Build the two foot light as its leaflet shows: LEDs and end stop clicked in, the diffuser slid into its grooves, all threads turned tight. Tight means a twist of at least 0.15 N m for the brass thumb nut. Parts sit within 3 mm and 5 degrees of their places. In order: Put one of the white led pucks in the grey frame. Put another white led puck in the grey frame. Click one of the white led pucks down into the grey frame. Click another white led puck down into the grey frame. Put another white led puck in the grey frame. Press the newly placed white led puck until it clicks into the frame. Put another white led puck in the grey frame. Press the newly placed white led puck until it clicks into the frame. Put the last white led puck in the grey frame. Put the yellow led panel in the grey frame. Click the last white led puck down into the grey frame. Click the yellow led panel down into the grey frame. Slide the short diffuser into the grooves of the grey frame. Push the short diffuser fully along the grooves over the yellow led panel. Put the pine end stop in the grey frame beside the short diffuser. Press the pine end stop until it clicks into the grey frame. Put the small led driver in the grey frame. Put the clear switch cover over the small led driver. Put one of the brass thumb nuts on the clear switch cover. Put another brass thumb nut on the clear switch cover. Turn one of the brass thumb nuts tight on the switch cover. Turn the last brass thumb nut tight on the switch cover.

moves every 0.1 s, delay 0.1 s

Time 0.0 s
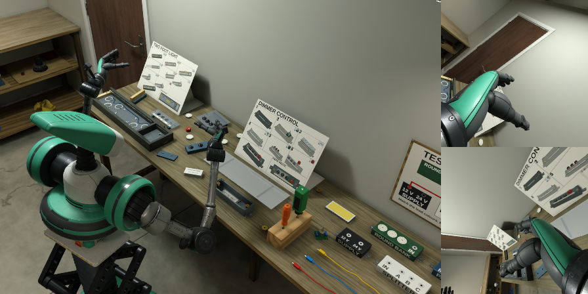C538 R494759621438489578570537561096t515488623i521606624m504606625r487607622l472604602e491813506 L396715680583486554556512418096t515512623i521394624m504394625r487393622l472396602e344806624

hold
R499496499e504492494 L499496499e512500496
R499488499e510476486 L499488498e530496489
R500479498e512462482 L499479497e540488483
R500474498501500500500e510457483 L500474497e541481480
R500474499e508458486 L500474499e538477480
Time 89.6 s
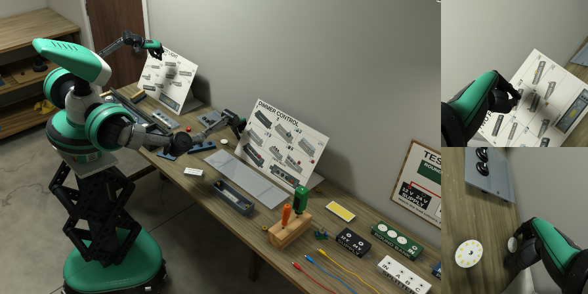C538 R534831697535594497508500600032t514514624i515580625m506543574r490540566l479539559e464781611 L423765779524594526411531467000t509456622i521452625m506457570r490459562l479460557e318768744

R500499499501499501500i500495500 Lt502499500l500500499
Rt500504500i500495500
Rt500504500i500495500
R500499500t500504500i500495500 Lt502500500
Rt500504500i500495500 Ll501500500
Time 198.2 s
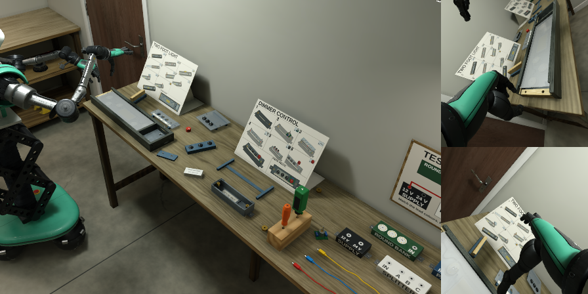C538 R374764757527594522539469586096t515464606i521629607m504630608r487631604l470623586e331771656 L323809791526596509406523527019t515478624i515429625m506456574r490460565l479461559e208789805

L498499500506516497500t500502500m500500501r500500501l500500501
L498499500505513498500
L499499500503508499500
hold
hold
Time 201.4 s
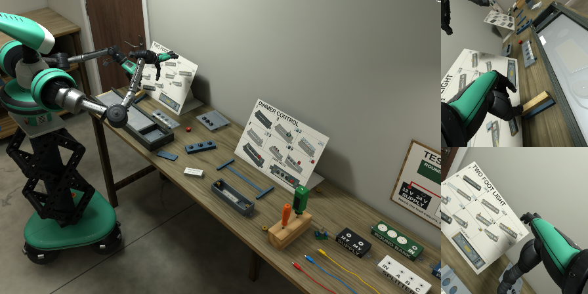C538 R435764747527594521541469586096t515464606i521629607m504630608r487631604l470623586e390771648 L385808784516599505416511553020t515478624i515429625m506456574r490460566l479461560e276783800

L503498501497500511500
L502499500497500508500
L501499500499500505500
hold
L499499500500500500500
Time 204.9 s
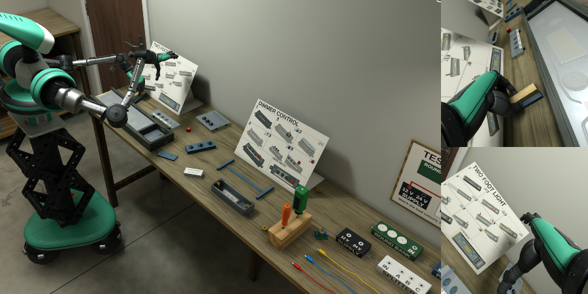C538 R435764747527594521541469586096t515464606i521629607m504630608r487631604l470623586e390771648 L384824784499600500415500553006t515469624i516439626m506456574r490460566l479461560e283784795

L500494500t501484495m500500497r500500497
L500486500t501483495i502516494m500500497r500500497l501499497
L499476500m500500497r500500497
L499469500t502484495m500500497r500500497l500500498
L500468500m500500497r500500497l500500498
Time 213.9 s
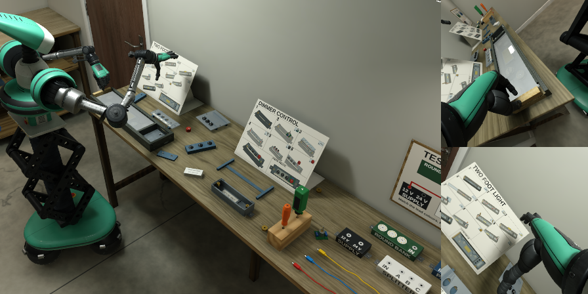C538 R435764748527594521541469586096t515464606i521629607m504630608r487631604l470623586e390771648 L333816785500600500432500573002t515465625i515438625m507457574r490459566l479460559e237783807

Lt500495500i500505500
Lt500495500i500505500
Lt500495500i501505500
Li501505500
Lt500499500i501504500
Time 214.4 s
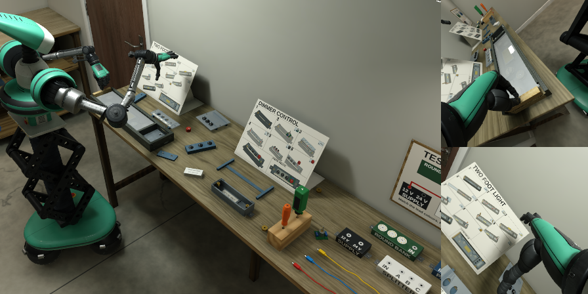C538 R435764748527594521541469586096t515464606i521629607m504630608r487631604l470623586e390771648 L333816785500600500432500573000t515458625i516445626m507457574r490459566l479460559e237783807

L500501500t501492497i501508497
L499505501499499500500t501489496i501510496m500500497r500500497l500500497
L499508501t500494498i500505498
L499510501500500501500m500500497r500500497
L500512501t501491497i502509497m500500497r500500497l500500498
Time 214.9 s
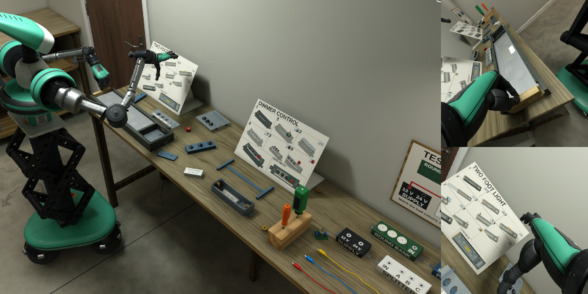C538 R434764747527594521541469586096t515464606i521629607m504630608r487631604l470623586e390771648 L333817785500600499431501572000t515457624i516447626m507457571r490460563l479460557e236783807

L500516501t502480492i503519492r500499498l500499498
L500520501t504471486i506527486m500500497r500499497l500499498
L499524500m500500497l500499498
L502501502500500500500m500500497r500499497l500499498
L502501502i505526486m500500497l500499498
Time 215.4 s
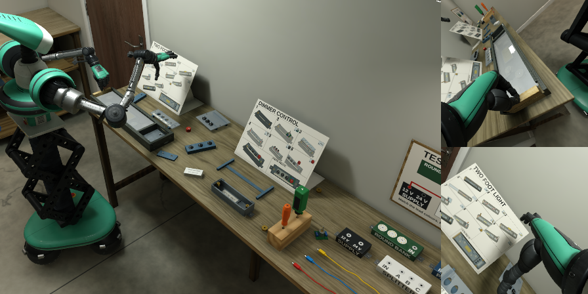C538 R434764747528594521541468586096t515464606i521629607m504630608r487631604l470623586e390770648 L332818785500600500431500572000t514456624i517448625m507456566r490459559l478459554e237783807

Lm500499498r499499498l500499498
Lt505472486m500499498r499499498
L499501500500500500500
L500500500m500499499
L500491500
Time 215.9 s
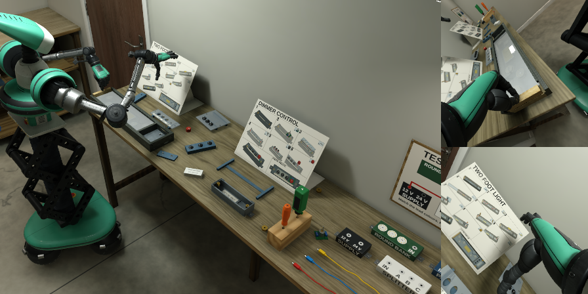C538 R434764747527594521541469586096t515464606i521629607m504630608r487631604l470623586e390771648 L333818785500600500431500572000t513456624i517448625m507455563r490457556l478458551e237783807

L499479499
L498473499500500501500
L497474499
L498483499
hold
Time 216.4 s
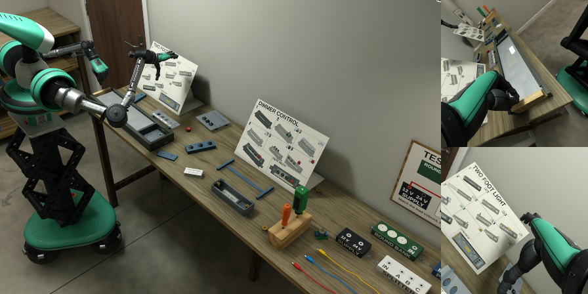C538 R435764747527594521541469586096t515464606i521629607m504630608r487631604l470623586e390771648 L332807785499600500431500572000t513456624i517448625m507455563r490457556l478458551e238781808

hold
L500500500t505475488i505523488m500500499r500499499l500500499
Lt503484493i503515493m500499497r500499498l500499498
Lt503493497i502506498r500499498
Lt501499498i499501499m500500499r500499499
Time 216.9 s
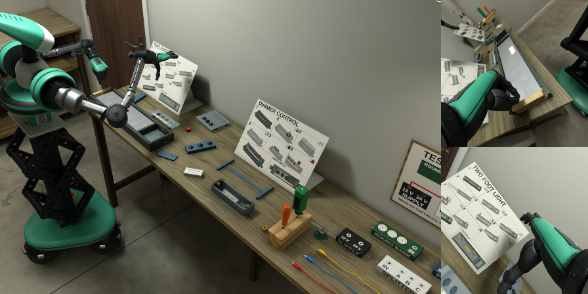C538 R435764748527594521541469586096t515464606i521629607m504630608r487631604l470623586e390771648 L332807785499600500431500572000t514455624i521448625m507454561r490457555l478457550e238780808

Lm500501504r500501502l501502502
Li500502500r500502503
Lt501502500i500498501m500501505r500502504l501502502
Lt501511501i499490501m500502507r500501503l501502505
Lt501518501i498485500m500502508r500501507l501503505
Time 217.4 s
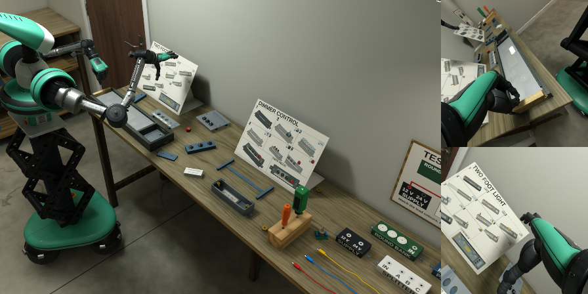C538 R435764748527594521541469586096t515464606i521629607m504630608r487631604l470623586e390771648 L332807785499600500431500572000t514459623i518445626m507455566r490458558l478459552e238780808

Li498487500m500500507r500501504l500501506
Li498493499l500500504
Lr500500502
Lt500501500
L500501500t500499500r500500502
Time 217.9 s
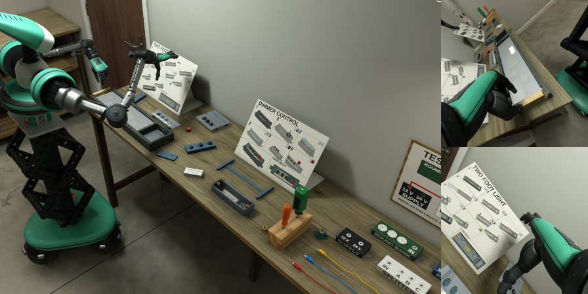C538 R435764748527594521541469586096t515464606i521629607m504630608r487631604l470623586e390771648 L332807785499600500431500572017t515476624i515431626m507456574r490460564l478461559e238780808

L501509500500501500500r500500502
L501519500
L501524499
L501524499
L500520500
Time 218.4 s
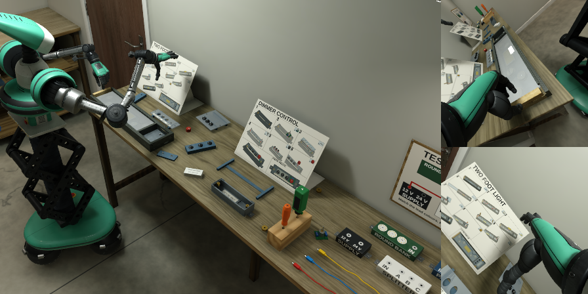C538 R435764748527594521541469586096t515464606i521629607m504630608r487631604l470623586e390771648 L333815785499600499432500573016t515475624i515431626m507456574r490460566l478461559e238782807

L500515500
L500512500
L500510500
L499506500
L500502500
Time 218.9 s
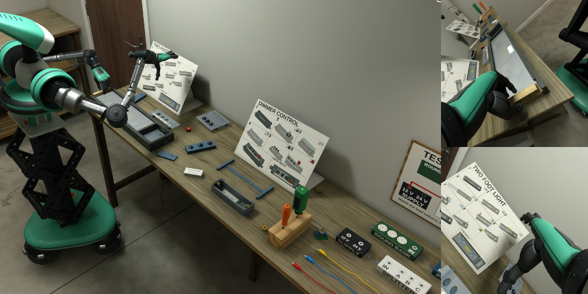C538 R435764748527594521541469586096t515464606i521629607m504630608r487631604l470623586e390771648 L333822785499600499432500573016t515475624i515431626m507456574r490460566l478461559e237785806

hold
Li499501500
hold
Li500501500
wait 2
Lt500496500i500505500
hold
Li500505500
Lt500497500i501505500
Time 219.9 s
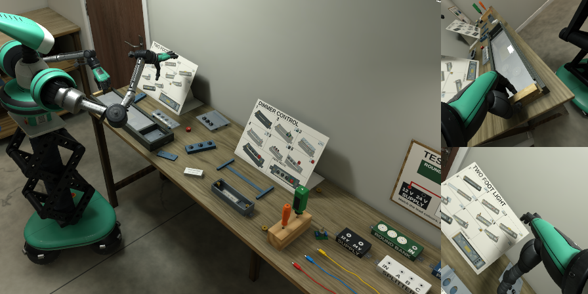C538 R435764747527594521541469586096t515464606i521629607m504630608r487631604l470623586e390771648 L333822785499600499432500573011t515471624i515435626m507456574r490460566l478461559e237785806

Lt500497500i501505500
Lt500497500i501506500
Lt500502500i500506500
L499501500t500498500i500504499
Lm500500498r500500498l500500499
